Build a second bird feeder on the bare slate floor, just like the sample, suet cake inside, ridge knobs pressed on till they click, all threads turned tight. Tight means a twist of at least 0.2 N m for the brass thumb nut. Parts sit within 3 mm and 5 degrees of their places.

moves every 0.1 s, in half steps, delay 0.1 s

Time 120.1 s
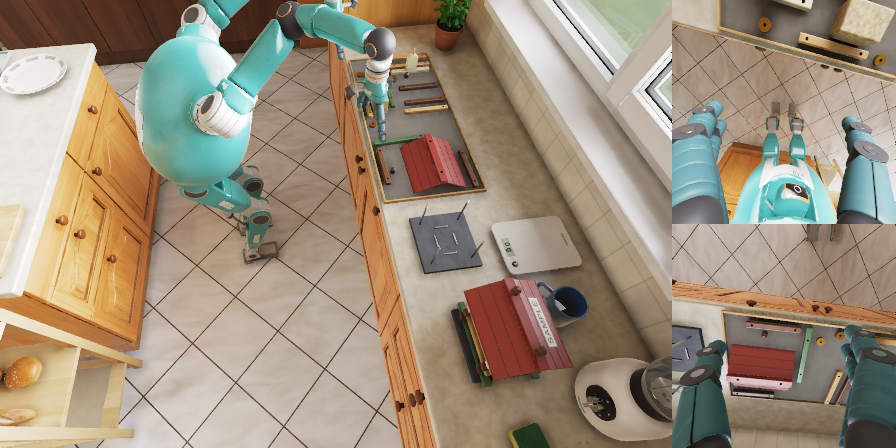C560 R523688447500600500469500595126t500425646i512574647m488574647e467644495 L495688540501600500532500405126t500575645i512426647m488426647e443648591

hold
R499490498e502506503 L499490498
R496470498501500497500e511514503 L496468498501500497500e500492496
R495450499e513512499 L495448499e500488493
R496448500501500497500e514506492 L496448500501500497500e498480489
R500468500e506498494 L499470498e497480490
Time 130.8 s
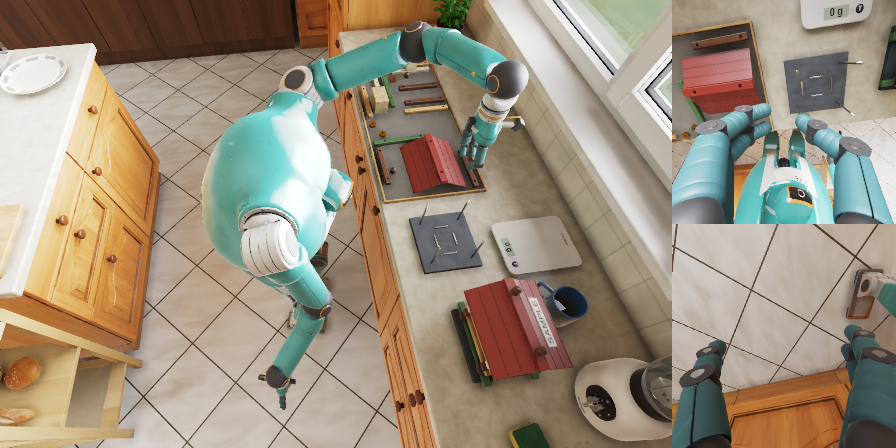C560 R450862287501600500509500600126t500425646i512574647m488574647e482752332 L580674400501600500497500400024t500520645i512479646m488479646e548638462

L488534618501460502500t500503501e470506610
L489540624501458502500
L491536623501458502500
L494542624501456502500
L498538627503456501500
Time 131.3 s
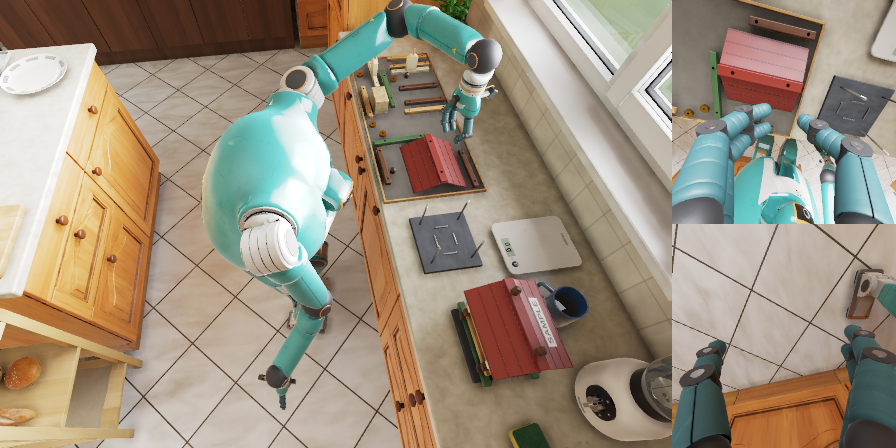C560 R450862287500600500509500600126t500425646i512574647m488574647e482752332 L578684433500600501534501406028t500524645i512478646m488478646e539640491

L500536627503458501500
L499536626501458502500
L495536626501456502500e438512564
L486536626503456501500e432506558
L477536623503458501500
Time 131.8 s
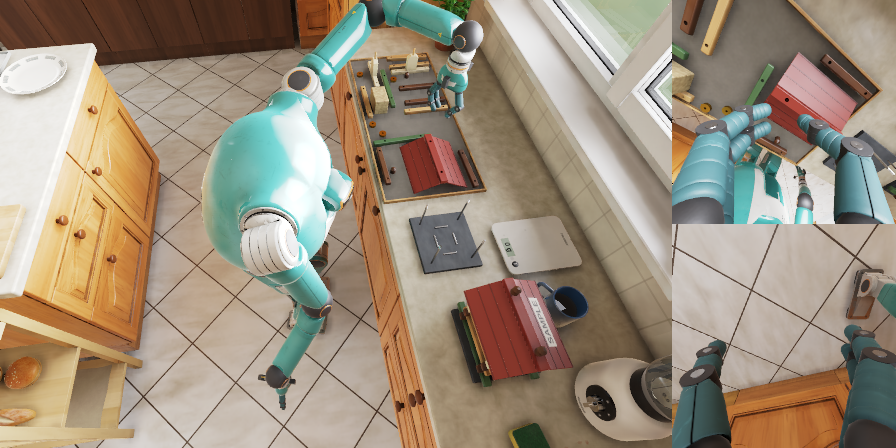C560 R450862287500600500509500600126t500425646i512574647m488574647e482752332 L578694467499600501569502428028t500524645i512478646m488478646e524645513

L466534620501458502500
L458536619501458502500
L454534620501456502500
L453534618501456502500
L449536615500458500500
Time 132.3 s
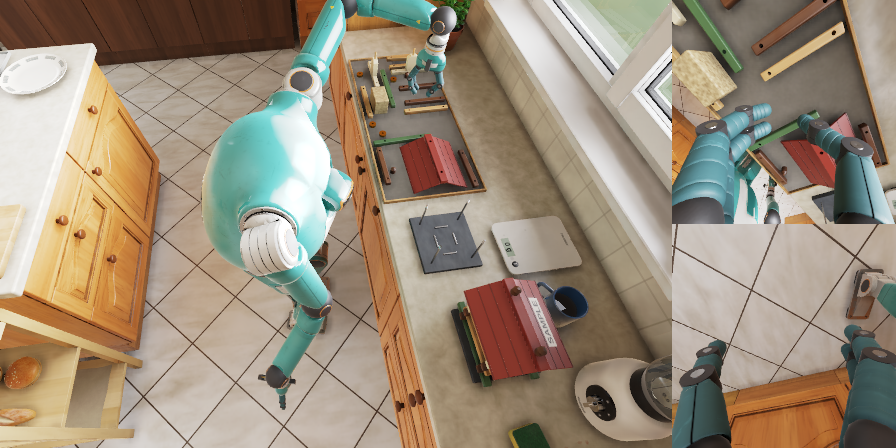C560 R450862287501600500509500600126t500425646i512574647m488574647e482752332 L568704500497600501592503461028t500524645i512478646m488478646e503647527

L446538613501458502500
L442538610501456502500
L440540607503458501500
L445542600503462501500
L452544584500468500500
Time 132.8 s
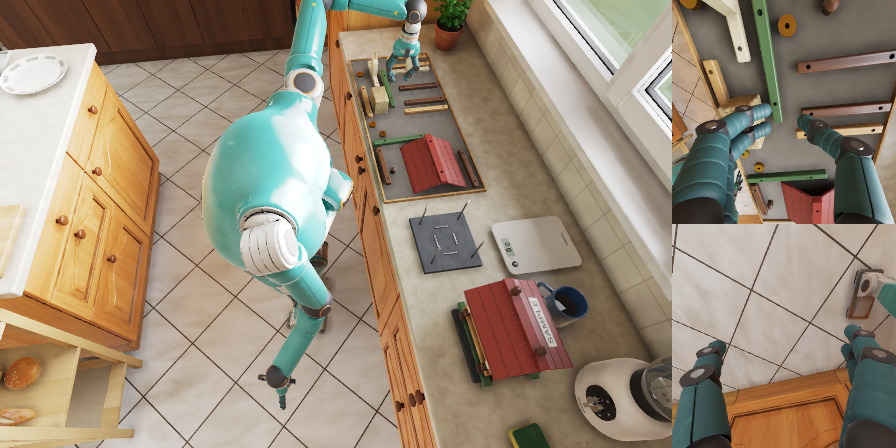C560 R450862287501600500509500600126t500425646i512574647m488574647e482752332 L553714531496600500600504500028t500524645i512478646m488478646e483646532

L468546556500480500500
L482544529500490500500
L496528509
L501510502
hold
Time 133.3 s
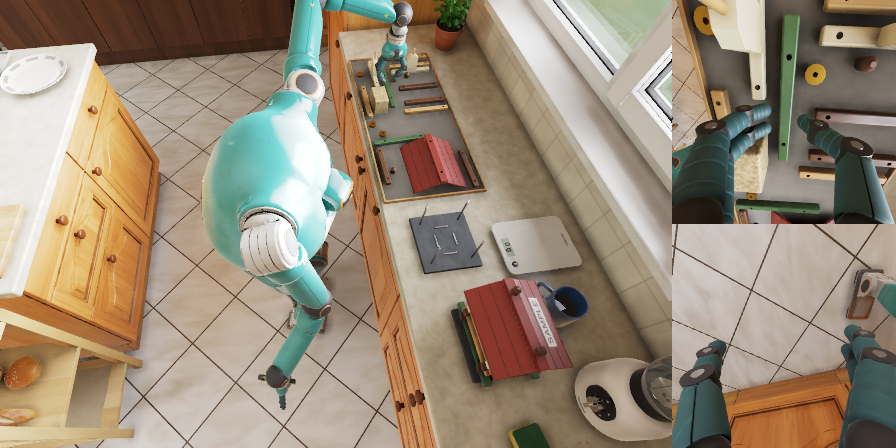C560 R450862287501600500509500600126t500425646i512574647m488574647e482752332 L547724541496600499599505513028t500524645i512478646m488478646e478646532

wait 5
L502500499
hold
hold
hold
L501512486
L503526473503500501500
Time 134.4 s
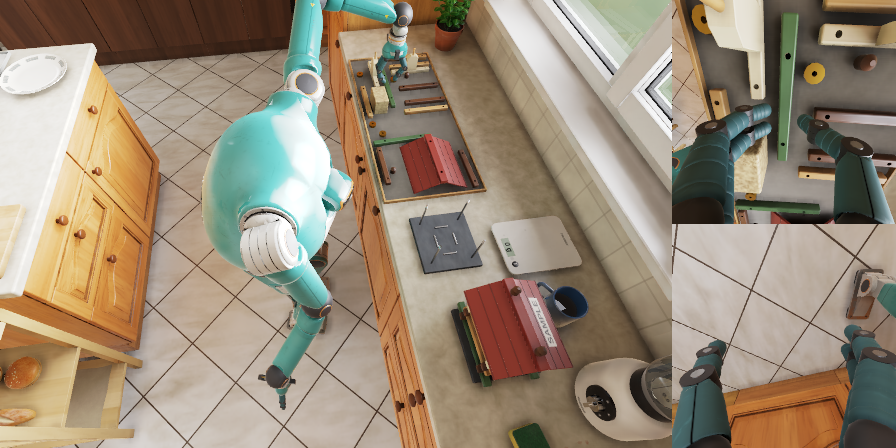C560 R450862287501600500509500600126t500425646i512574647m488574647e482752332 L547724541496600499599504513028t500524645i512478646m488478646e479646532

L501536474
L500536484
L500530493
L501522497
L500512500
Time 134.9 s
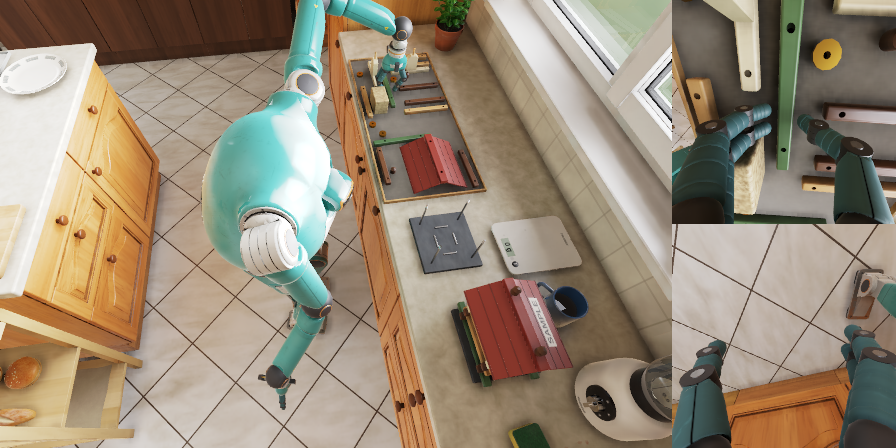C560 R450862287501600500509500600126t500425646i512574647m488574647e482752332 L548733536495600500599505513028t500524645i512478646m488478646e481647532

hold
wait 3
Lt500495500i500504500m500504500
hold
Lt500495500i500504500m500504500
Lt500495500i500504500m500504500
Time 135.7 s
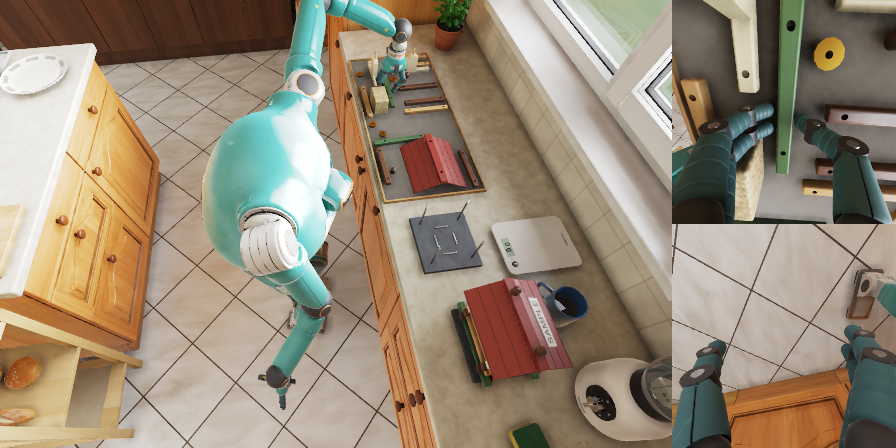C560 R450862287501600500509500600126t500425646i512574647m488574647e482752332 L548734536495600500599505513021t500519645i512481646m488481646e481647532

Lt500495500i500504500m500504500
Lt500495500i500504500m500504500
Lt500499500i500499500m500500501
Lt500491496i500506498m500507498
Lt500481491i500514494m500514494
Lt500475487i500520492m500520491
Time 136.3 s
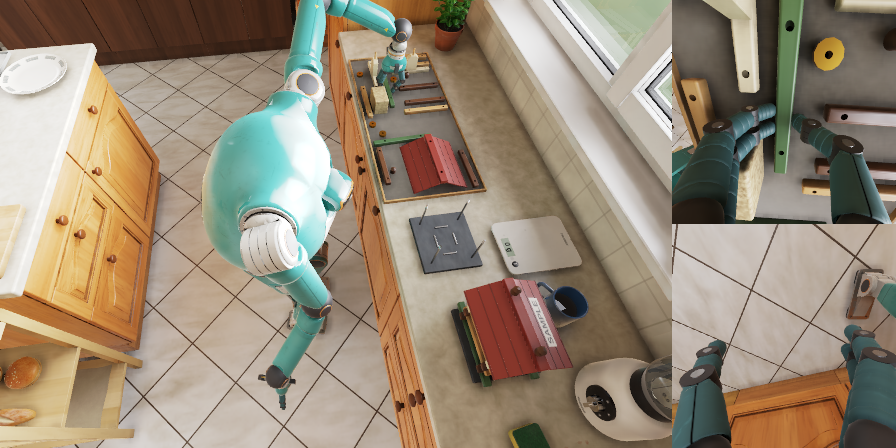C560 R450862287501600500509500600126t500425646i512574647m488574647e482752332 L548734536495600500599505513015t500516646i512484647m488484647e481647532

L500490500t500477488i500519492
L500470500t500477488i500519492
L501442497
L503416494e481496499
L516408477
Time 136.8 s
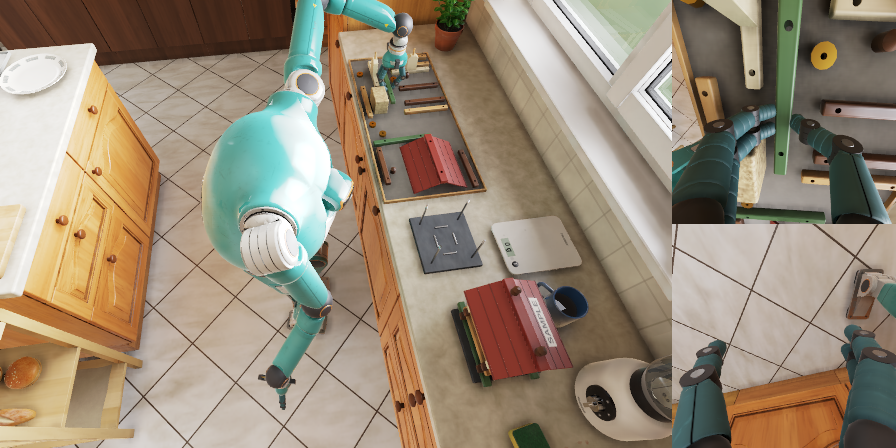C560 R450862287501600500509500600126t500425646i512574647m488574647e482752332 L548727536495600500599504513012t500514645i512485646m488485646e479646532

L534412448
L551436421
L565466402
L568486391
L564492388498500501500
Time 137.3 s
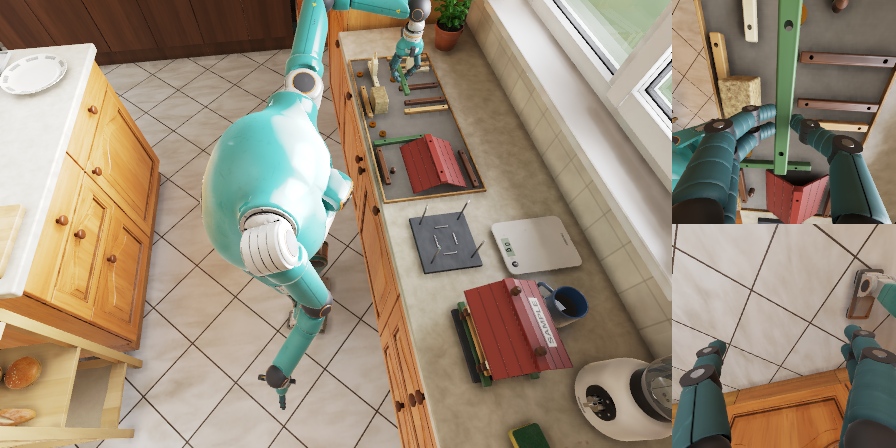C560 R450862287501600500509500600126t500425646i512574647m488574647e482752332 L558708520496600500599504513012t500514645i512485646m488485646e487647531

L558496385
L550496380e584506474
L543494375e582502466
L536494375e581496457
L531498375
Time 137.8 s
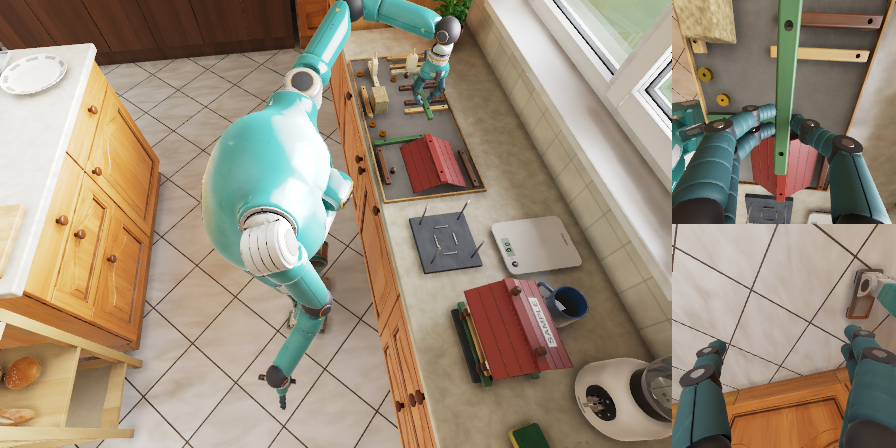C560 R450862287501600500509500600126t500425646i512574647m488574647e482752332 L572706488495600500599505513012t500514645i512485646m488485646e510649524

L529492374
L523496373
L516494373
L506494371
L496494370e559492426
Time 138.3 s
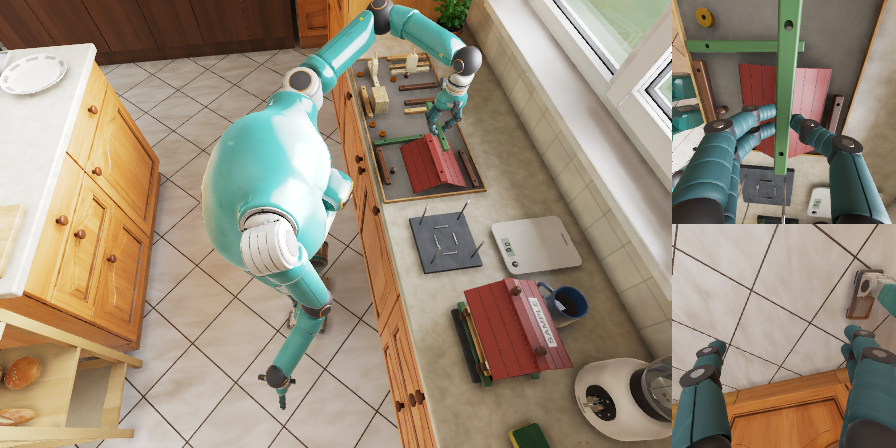C560 R450862287500600500509500600126t500425646i512574647m488574647e482752332 L578705453495600500599505513012t500514645i512485646m488485646e531649508

L492494371e555490419
L490494372e552492414
L496494370e548494405
L505494370
L515492371
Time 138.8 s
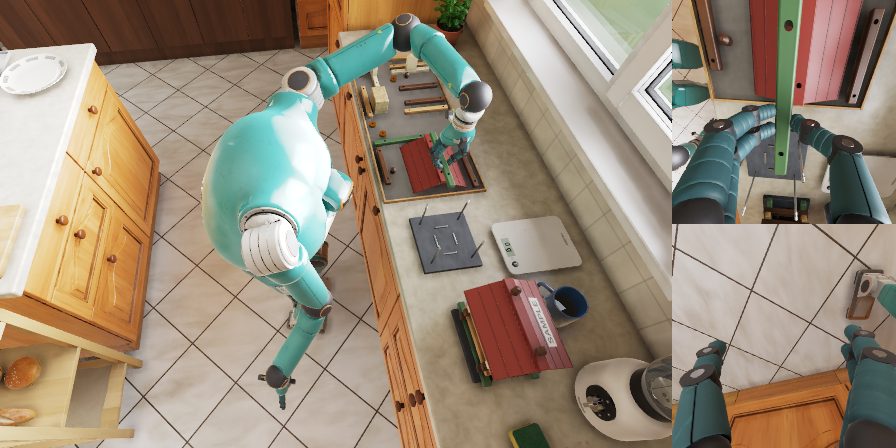C560 R450862287500600500509500600126t500425646i512574647m488574647e482753332 L576704418495600500599505513012t500514645i512485646m488485646e546647484

L523496373
L527494380
L526494390m500520491
L523496408
L518498432
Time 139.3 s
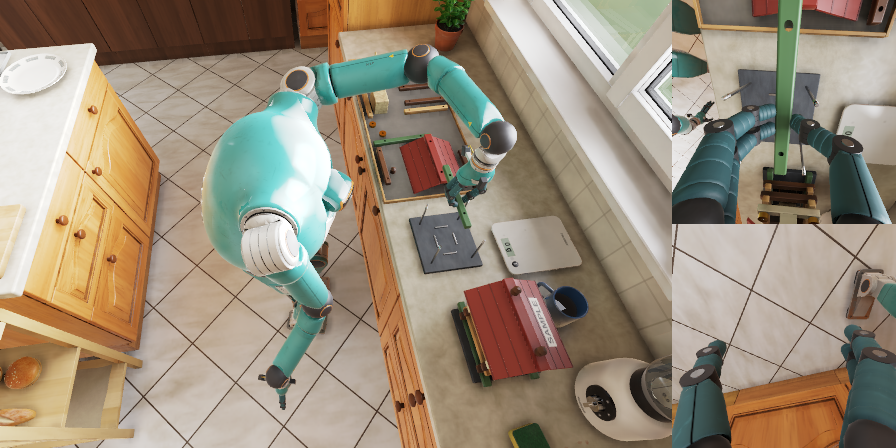C560 R450862287500600500509500600126t500425646i512574647m488574647e482752332 L582702384495600500599505513012t500514645i512485646m488485646e552648451

L512498458
L506500483
hold
hold
hold
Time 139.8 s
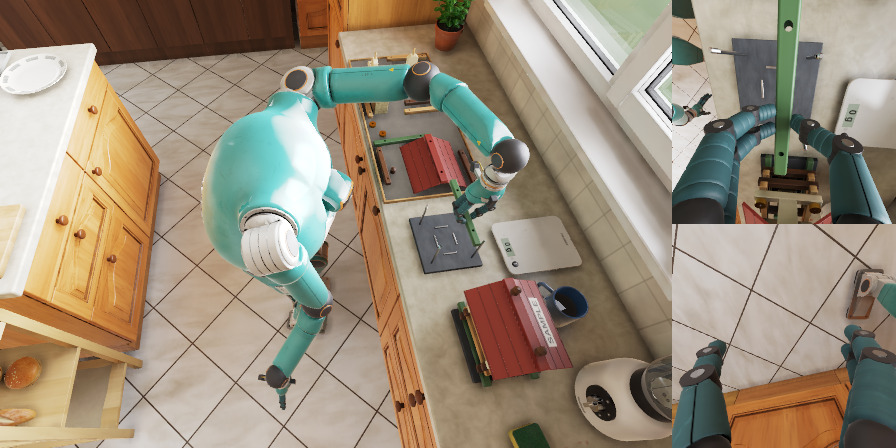C560 R450862287501600500509500600126t500425646i512574647m488574647e482752332 L584702374495600500599505513012t500514645i512485646m488485646e551649439

L514502496
L527504491
L533506490
L533504490
L529504490499500498500
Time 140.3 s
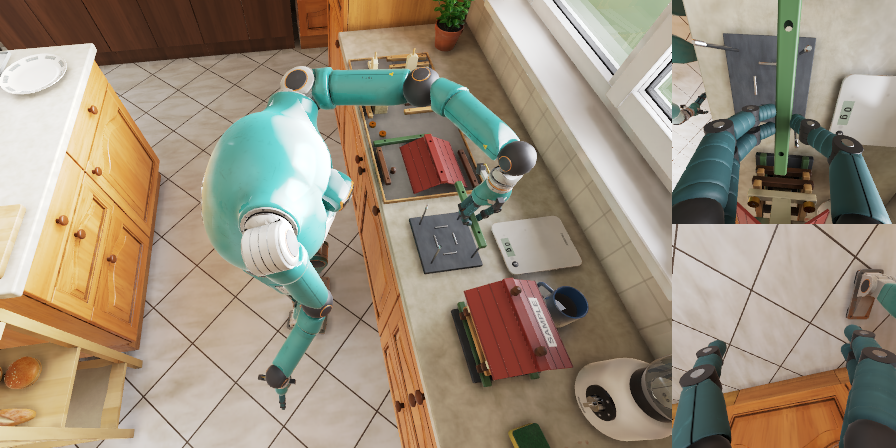C560 R450862287501600500509500600126t500425646i512574647m488574647e482752332 L589702372495600499599505513012t500514645i512485646m488485646e550651434

L521504492
L512504497
L504504500
L500506500
L500508500
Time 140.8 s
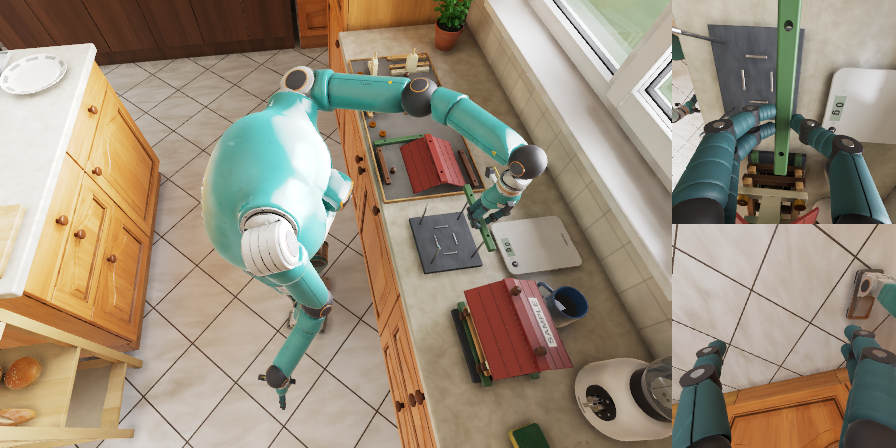C560 R450862287501600500509500600126t500425646i512574647m488574647e482752332 L593703371496600499599505513012t500514645i512485646m488485646e548652428

L500510500
L500510500
L500506500
hold
hold
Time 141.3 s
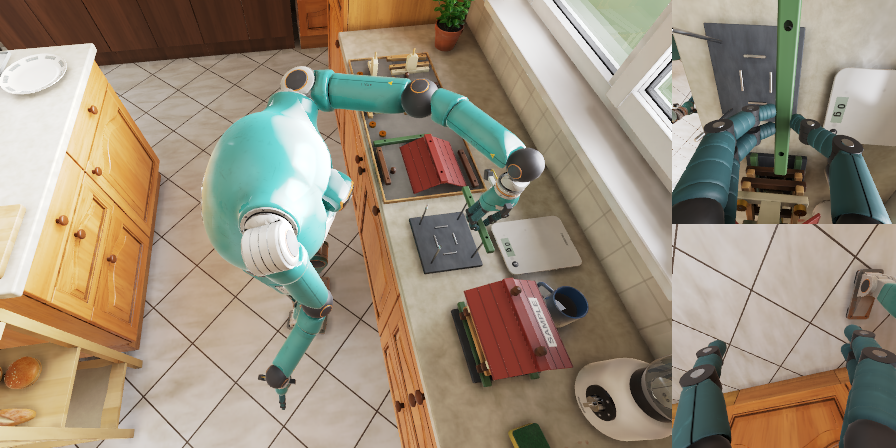C560 R450862287501600500509500600126t500425646i512574647m488574647e482752332 L593706371496600499599504513012t500514645i512485646m488485646e549653429

hold
hold
L498500501
hold
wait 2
L500526500
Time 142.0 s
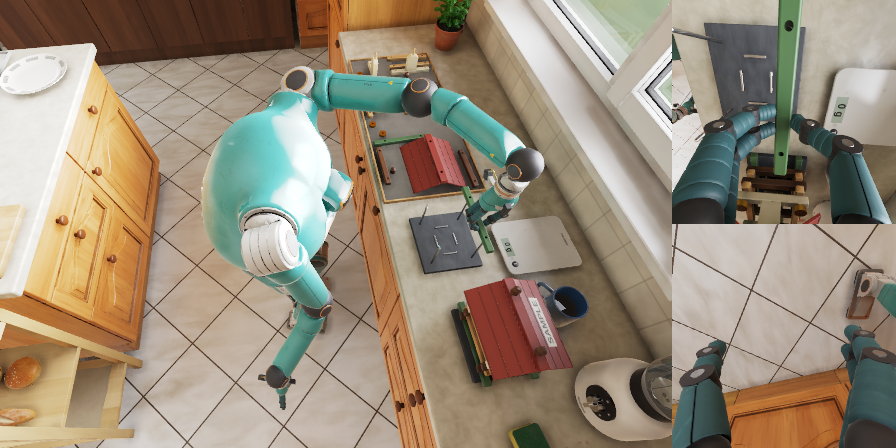C560 R450862287501600500509500600126t500425646i512574647m488574647e482752332 L593706371496600499599504513012t500514645i512485646m488485646e549653429

L500550500
L500566500499500503500
L500568500
L498570501
L498566501
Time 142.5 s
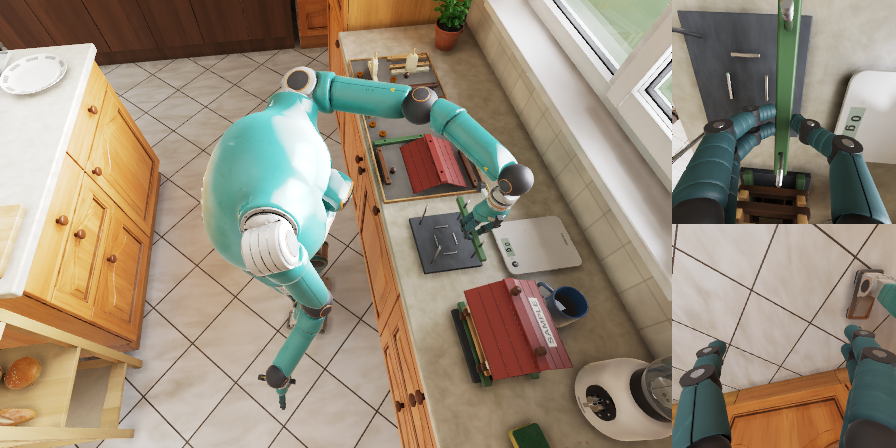C560 R450862287500600500509500600126t500425646i512574647m488574647e482752332 L593721370495600499599506513012t500514645i512485646m488485646e550660430

L498556501
L500542500
L499522498
hold
L498500501
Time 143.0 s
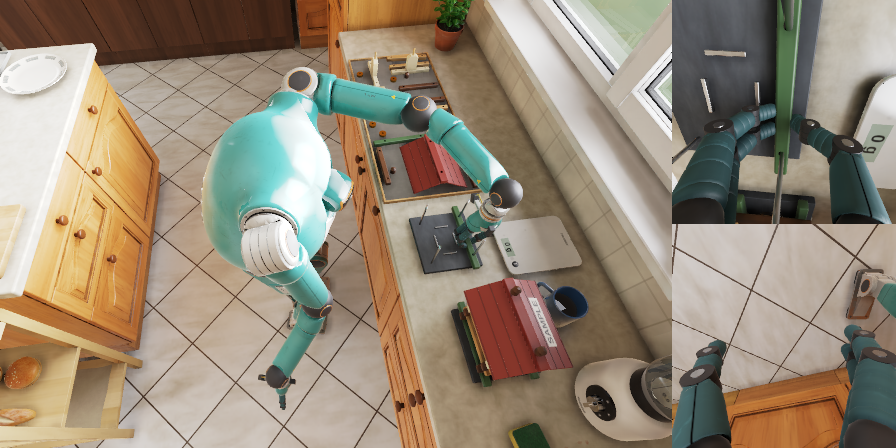C560 R450862287501600500509500600126t500425646i512574647m488574647e482752332 L593732370495600499599505513012t500514645i512485646m488485646e551667430

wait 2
Lt500483492i500515494m500515493
Lt500494498i500505498m500505498
Lt500501500i500499500m500499500
Lt500502500i500498500m500498500
Lt500502500i500497500m500497500
Lt500503500i500496500m500496500
Lt500506500i500495500m500495500
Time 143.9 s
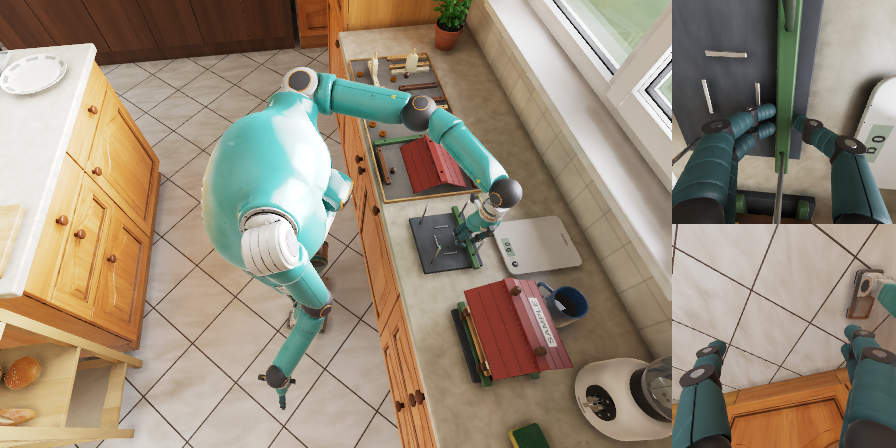C560 R450862287501600500509500600126t500425646i512574647m488574647e482752332 L593732371495600499599505513018t500518645i512482646m488482646e551667431

Lt500506500
Lt500504500
hold
L500496500
L502476499
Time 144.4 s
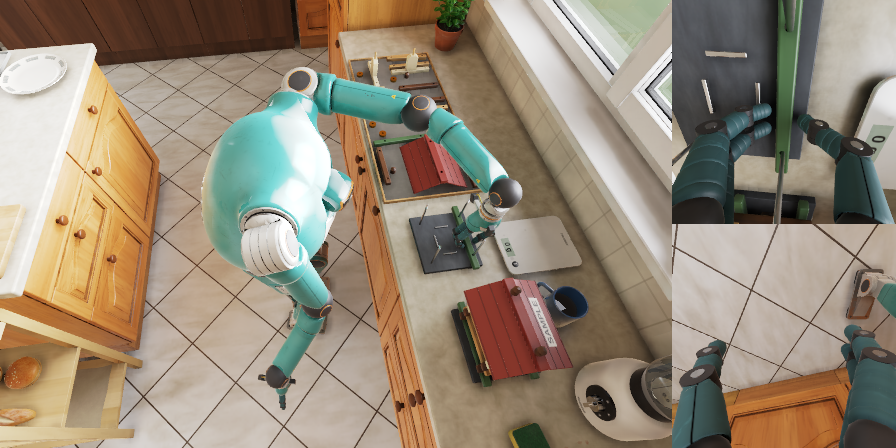C560 R450862287501600500509500600126t500425646i512574647m488574647e482752332 L593732371495600499599505513028t500524645i512478646m488478646e551667431

L500450500
L499420503
L495402512501496502500
L483398535501484502500
L470404559500470500500
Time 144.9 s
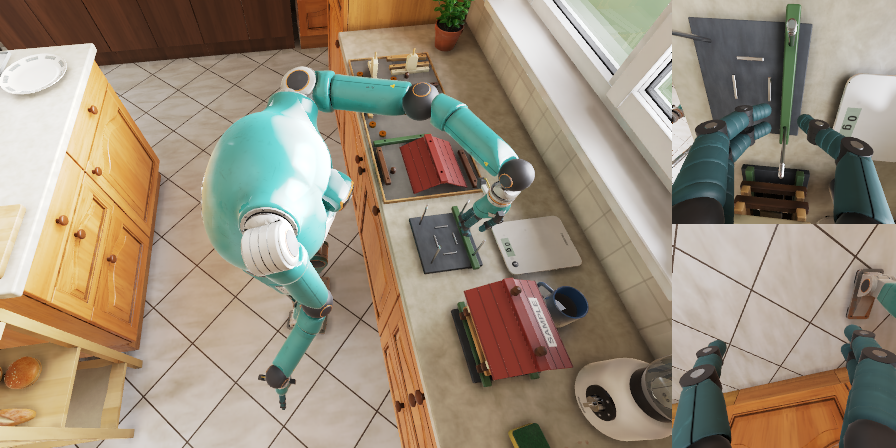C560 R450862287501600500509500600126t500425646i512574647m488574647e482752332 L592713372494600499599506516028t500524645i512478646m488478646e551658432

L460422586500458500500
L453444602501452502500
L451462610501452502500
L454474615501452502500
L458490619502450503500e463476623
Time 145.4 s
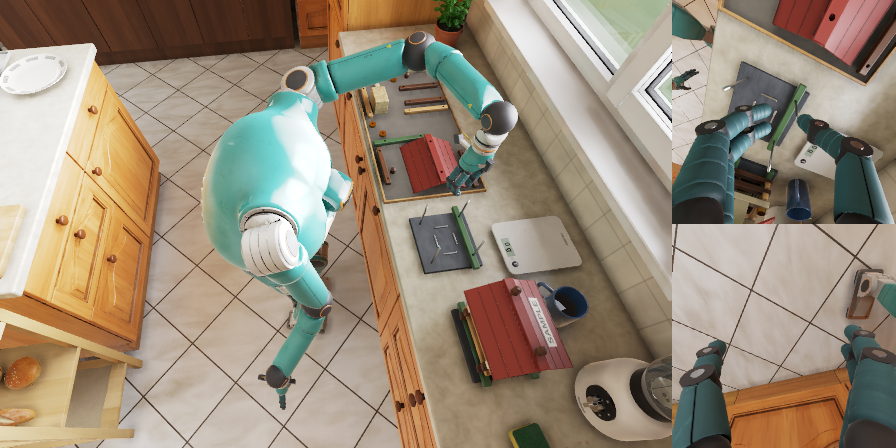C560 R450862287501600500509500600126t500425646i512574647m488574647e482752332 L581696397497600497585505553028t500524645i512478646m488478646e550645463

L465504622502450503500
L470514624501452502500
L475524624501452502500
L475534619501452502500
L469542613501452502500
